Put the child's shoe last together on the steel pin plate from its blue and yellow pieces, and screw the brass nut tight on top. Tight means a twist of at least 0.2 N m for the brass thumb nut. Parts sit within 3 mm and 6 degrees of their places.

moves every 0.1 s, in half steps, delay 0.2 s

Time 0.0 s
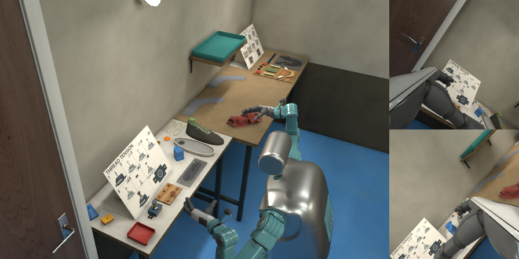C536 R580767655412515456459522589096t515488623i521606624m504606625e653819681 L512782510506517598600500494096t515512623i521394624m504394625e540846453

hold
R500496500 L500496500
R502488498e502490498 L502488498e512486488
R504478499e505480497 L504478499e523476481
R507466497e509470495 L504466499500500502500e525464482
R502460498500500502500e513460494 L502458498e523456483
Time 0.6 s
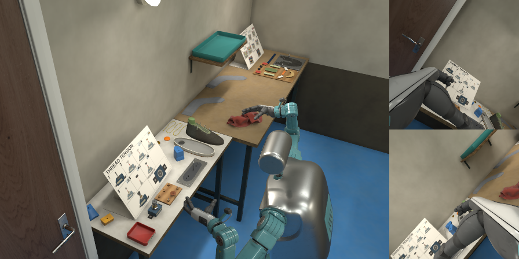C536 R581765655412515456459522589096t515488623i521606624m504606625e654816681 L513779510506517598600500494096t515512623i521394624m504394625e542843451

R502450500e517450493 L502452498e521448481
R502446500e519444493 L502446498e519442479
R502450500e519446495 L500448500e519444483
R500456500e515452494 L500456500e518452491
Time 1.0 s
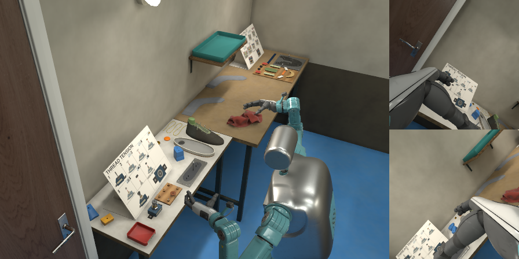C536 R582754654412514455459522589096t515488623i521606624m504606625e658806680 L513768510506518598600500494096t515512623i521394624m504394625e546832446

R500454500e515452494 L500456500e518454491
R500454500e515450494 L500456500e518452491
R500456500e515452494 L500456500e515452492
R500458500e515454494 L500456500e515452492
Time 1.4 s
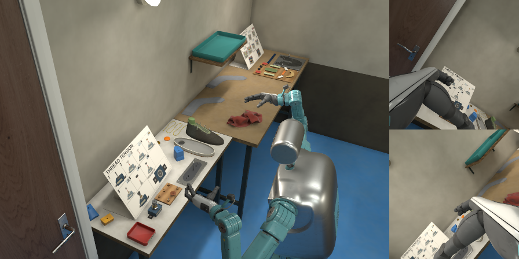C536 R582745654412514455459522589096t515488623i521606624m504606625e660798679 L513759510506518598600500494096t515512623i521394624m504394625e549823445

R500458500e515452494 L500456500e515452492
R500456500e515452494 L500456500e515452492
R500456500e515452494 L498456500e513452492
R498458500e515452494 L498458500e513452492
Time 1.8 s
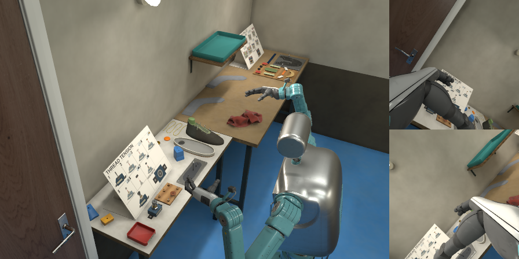C536 R582734654412514456459522589096t515488623i521606624m504606625e664785677 L513749510506518598600500494096t515512623i521394624m504394625e553810442

R498458502e513452494 L498460502e513454494
R500456502e513452494 L500458500e513452494
R500458500e513450494 L500456500e513452494
R498458500e513450494 L498456500e513450492
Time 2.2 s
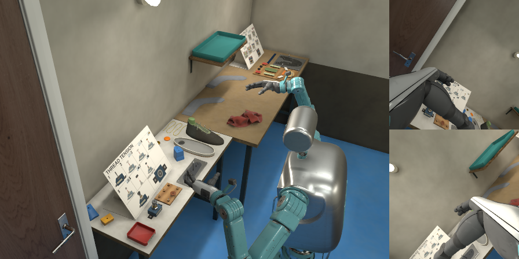C536 R581725655412514455459522589096t515488623i521606624m504606625e668774676 L513739510506518598600500494096t515512623i521394624m504394625e556799441

R498456502e513448496 L498458502e513450492
R498458502e513450496 L498458502e511452492
R498464502500500498500e509456495 L498464502e511456494
R498472502e503468496 L498472500e515464496
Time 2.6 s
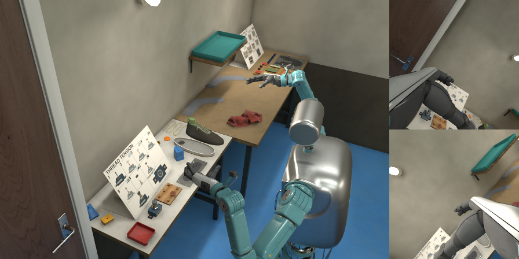C536 R581716655412514456459522589096t515488623i521606624m504606625e671763675 L513730510506518598600500494096t515512623i521394624m504394625e558788439

R498484500e498482498 L498484500500500498500e515474496
R498496500e498494500 L498494502e509486495
Re500498500
R498498502
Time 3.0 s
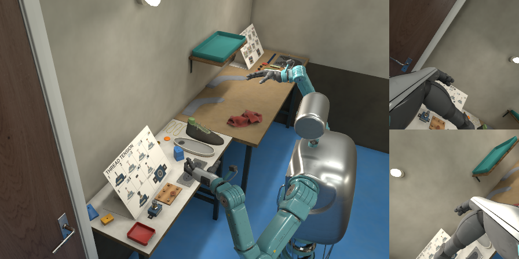C536 R581712655412515455459522589096t515488623i521606624m504606625e671759674 L512726510506517598600499494096t515512623i521394624m504394625e561783438

hold
hold
hold
B505500500
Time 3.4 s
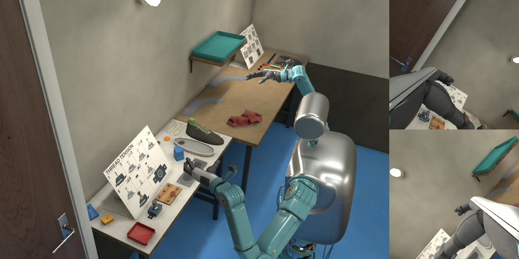C536 R580712655412515455459522589096t515488623i521606624m504606625e671759674 L512726510506517598600499494096t515512623i521394624m504394625e561783438

B515499499
B527499498
B538498497
B547498497
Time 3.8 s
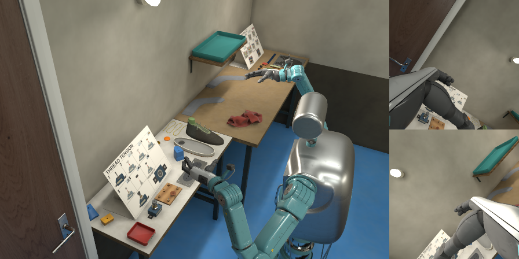C536 R576712657412515456459522589096t515488623i521606624m504606625e666759677 L507726513506517598600500494096t515512623i521394624m504394625e555783441

B554498497
B559498496
B562497496
B563497496
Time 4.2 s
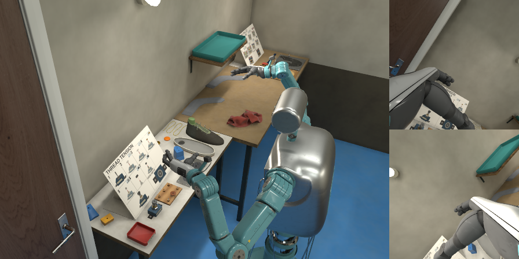C536 R555712668411515457460522589096t515488623i521606624m504606625e646759686 L485726525507517598600499493096t515512623i521394624m504394625e533783452

B562497496
B559497496
B554498497
B546498497
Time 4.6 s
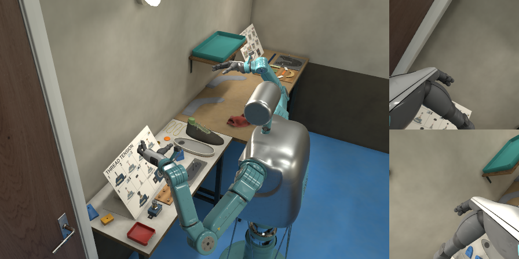C536 R531712682411515458461522590096t515488623i521606624m504606625e622759698 L459726539509517598600499491096t515512623i521394624m504394625e506783465

B537498497
B526499498
B515500499
hold
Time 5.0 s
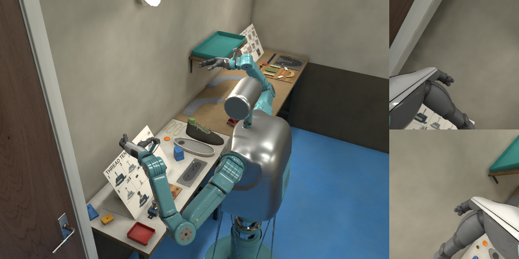C536 R516712690410515459462522590096t515488623i521606624m504606625e608758706 L443726548510518598600499490096t515512623i521394624m504394625e490783474

hold
hold
hold
hold
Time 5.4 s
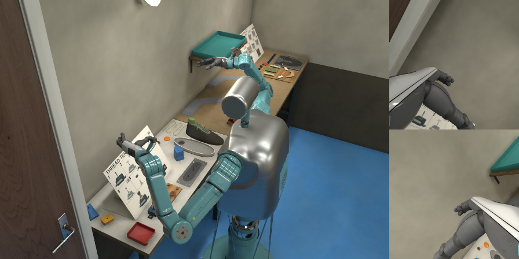C536 R516712690410515459462522590096t515488623i521606624m504606625e607758706 L443726548510517598600500490096t515512623i521394624m504394625e489782474

hold
hold
L514522526496506501500t500497501i500503501m500504500
L524544552490512500500t500496501i500505501m500505500
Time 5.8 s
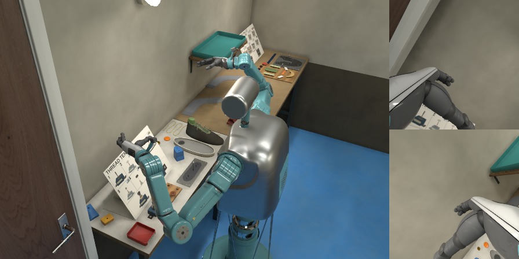C536 R516712690410515459462522590096t515488623i521606624m504606625e607759706 L443726548510517598600499490096t515512623i521394624m504394625e489783474

L527548561483520504500t500498501i500503501m500501500
L526542557477528505500t500488503i500507502m500505501
L521536550475532506500t500498500i500501500m500502500
L518530543474532508500
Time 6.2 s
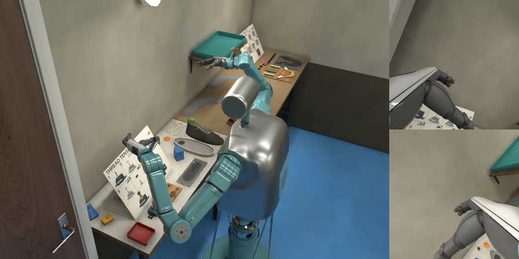C536 R516712690410515459462522590096t515488623i521606624m504606625e607758706 L448736560523529593597499476094t515507625i521399626m504398626e487783476

L516526539476532511500
L516526539476532511500m500499500
L516526539478532513500i500499500
L514526539478532515500
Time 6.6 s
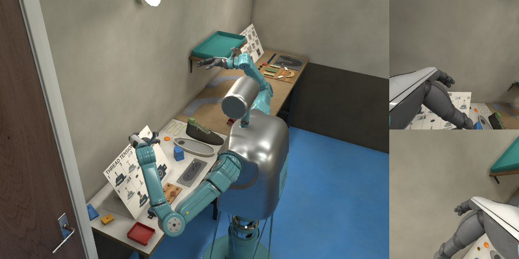C536 R516712690410515459462522590096t515488623i521606624m504606625e607758706 L452742567539545580590500456092t515506624i521400626m504400625e482778479

L516528541478532515500
L518528541480530515500
L518526541481530517500
L518526539483532520500
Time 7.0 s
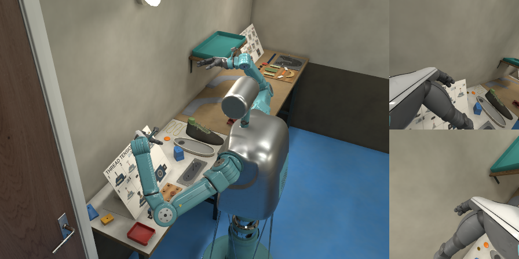C536 R516712690410515459462522590096t515488623i521606624m504606625e607758706 L457750576551564558575499434093t515507624i521399626m504399626e473775490

L518526539483532520500
L518528541485530522500
L520528541487530522500
L520528539487532522500
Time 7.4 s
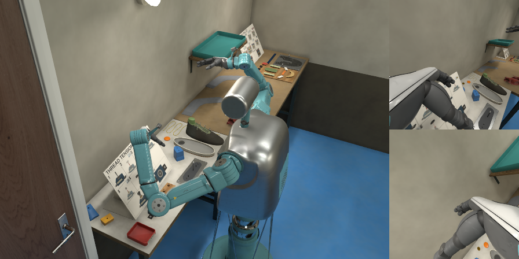C536 R516712690410515459462522590096t515488623i521606624m504606625e607758706 L461756584552578536558499418093t515507624i521399626m504399626e468773501

L520528539488532525500
L520528539490530525500
L523528538492530525500
L523528538492532525500
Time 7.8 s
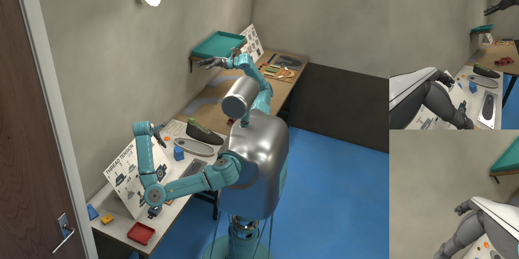C536 R516712690410515459462522590096t515488623i521606624m504606625e607758706 L465763592544588517537499407093t515507624i521399626m504399626e465771512

L522528540494532525500
L522528540496532526500
L523530538498530526500
L523530536498530526500
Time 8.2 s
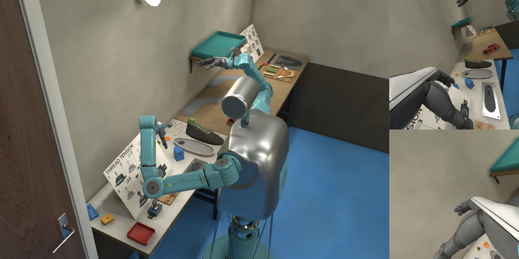C536 R516712690410515459462522590096t515488623i521606624m504606625e607758706 L469769600528596503513500401093t515507624i521399626m504399626e463771521

L525528536500532526500
L525528536502532527500
L523530536504532525500
L523530534506532525500
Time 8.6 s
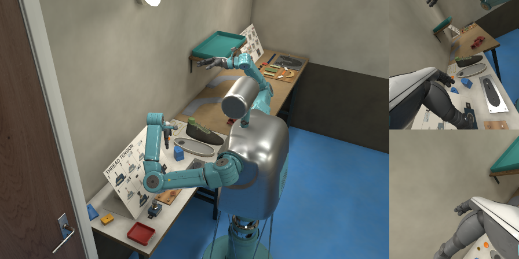C536 R516712690410515459462522590096t515488623i521606624m504606625e607758706 L473776608509600498490499401093t515507624i521399626m504399626e464772529

L523530534506530525500
L523530534508530526500
L523532534511532524500
L521532534511532524500
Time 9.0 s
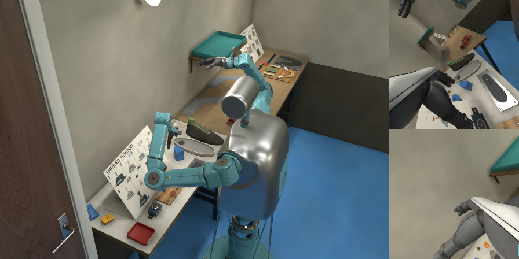C536 R516712690410515459462522590096t515488623i521606624m504606625e607758706 L477781614492600502470499405093t515507624i521399626m504399626e465773533

L521530534513532522500
L521530532513532522500
L522532530515532522500
L521532532517530521500
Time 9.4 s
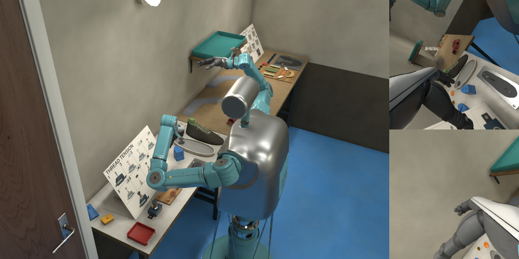C536 R516712690410515459462522590096t515488623i521606624m504606625e607758706 L481788622477596514448500415093t515507624i521399626m504399626e466777536

L521534532517530519500
L520532531519532519500
L521536534520532517500
L523540538520532515500
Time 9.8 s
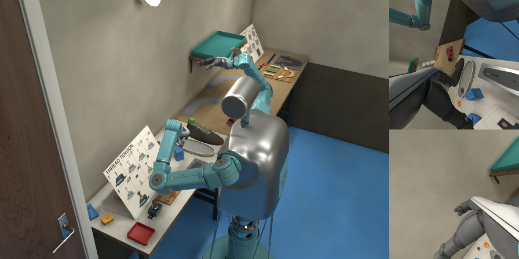C536 R516712690410515459462522590096t515488623i521606624m504606625e607758706 L485796631467588534427500431093t515507624i521399626m504399626e470784538

L521554548520530513500
L520566558519526511500
L510566552513516508500
L500556538
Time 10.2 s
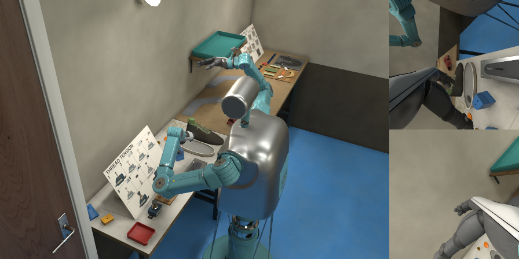C536 R516712690410515459462522590096t515488623i521606624m504606625e607758706 L490807642468578553414500449093t515507624i521399626m504399626e474791540

L497534522
L497516508
L498504502
hold
